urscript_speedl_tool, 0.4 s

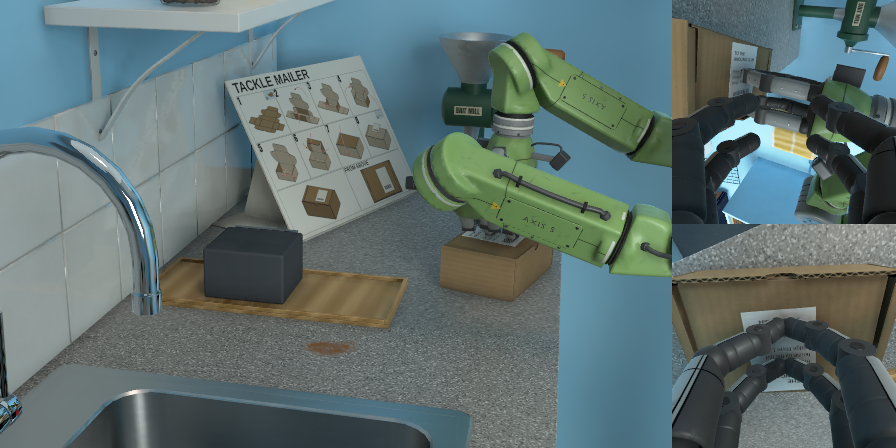R 262 452 1418, -3 100 2, -52 0 -86, 0, tips 19 -5 146, 18 6 147, -18 6 146, -18 -5 146. L 226 373 1341, 33 34 88, 5 -94 34, 40, tips 18 28 147, 18 -28 147, -18 -28 146, -18 28 146. Base. Camera 532, 0 30 95, 100 -1 0

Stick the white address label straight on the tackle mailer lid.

speedl(in_tool([-0.008, -0.003, -0.048, 0.00, 0.00, 0.00]), a=5) # right
rq_move(255) # right
set_thumb([0.000, -0.065, 0.021]) # right
set_index([0.000, 0.076, 0.029]) # right
set_middle([0.000, 0.073, 0.029]) # right
set_ring([0.000, -0.077, 0.029]) # right
speedl(in_tool([0.002, -0.001, 0.000, 0.00, 0.00, 0.00]), a=5) # left
rq_move(175) # left
set_thumb([0.000, 0.000, 0.000]) # left
set_index([0.000, 0.000, 0.000]) # left
set_middle([0.000, 0.000, 0.000]) # left
set_ring([0.000, 0.000, 0.000]) # left
set_base([0.000, 0.000, 0.000])
